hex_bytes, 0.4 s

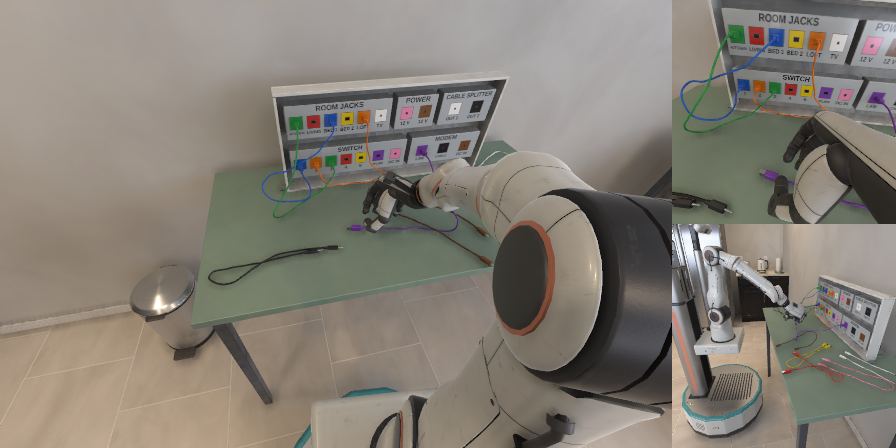R 82 535 568, -50 87 -1, -1 0 100, 12, tips 24 42 155, 25 91 157, 9 61 105, -14 57 94, -30 55 84. Base. Camera 583, 0 70 72, 100 0 0

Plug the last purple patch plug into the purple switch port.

81586B9C87E081D80CE8C800800800800800800800800800800800800800800800800800800
